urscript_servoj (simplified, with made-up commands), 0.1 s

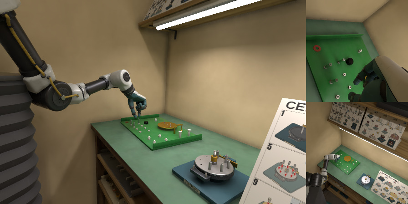R joints 26 -7 76 -20 -65 3, 585 -221 84, -1 -20 -98, 100 -6 0, 7, tips 15 31 124, 15 63 125, 6 43 74, -10 41 66, -21 39 60. Torso joints 426. Base. Camera -162 -671 323, 88 43 -19, 44 -90 4
servoj([0.4485, -0.1199, 1.3205, -0.3492, -1.1341, 0.0585])
rq_move(237)
set_thumb([0.015, 0.031, 0.124])
set_index([0.015, 0.063, 0.125])
set_middle([0.006, 0.043, 0.074])
set_ring([-0.010, 0.041, 0.066])
set_little([-0.021, 0.039, 0.060])
set_torso([0.426])
set_base([0.000, 0.000, 0.0000])

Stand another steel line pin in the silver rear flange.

servoj([0.4723, -0.1560, 1.2453, -0.3572, -1.0776, 0.0269])
set_base([0.000, 0.000, -0.0001])
